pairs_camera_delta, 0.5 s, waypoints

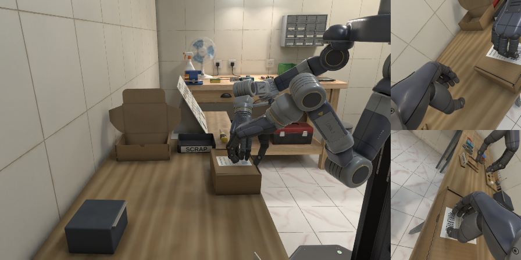R 174 84 964, -1 95 31, -15 31 -94, 32, tips 15 23 125, 21 70 125, 4 70 125, -13 71 122, -27 73 109. L 141 78 752, -7 93 36, 91 21 -36, 36, tips 15 -22 124, 21 -72 125, 4 -72 125, -12 -73 122, -27 -75 110. Base. Camera 1289, -1 -95 -32

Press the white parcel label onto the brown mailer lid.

R: position x=-11 y=-73 z=+72 rotation rx=-1.7 ry=+17.0 rz=+6.4 grip=+4 thumb thumb_x=+0 thumb_y=-3 thumb_z=+0 index index_x=+0 index_y=+3 index_z=+0 middle middle_x=+0 middle_y=+3 middle_z=+0 ring ring_x=+0 ring_y=+2 ring_z=+0 little little_x=+0 little_y=+2 little_z=+0 | L: position x=+1 y=-1 z=+0 rotation rx=+0.0 ry=+0.0 rz=+0.1 grip=-1 thumb thumb_x=+0 thumb_y=+0 thumb_z=+0 index index_x=+0 index_y=+0 index_z=+0 middle middle_x=+0 middle_y=+0 middle_z=+0 ring ring_x=+0 ring_y=+0 ring_z=+0 little little_x=+0 little_y=+0 little_z=+0 | base forward=+0 left=+0 turn_left=+0.0
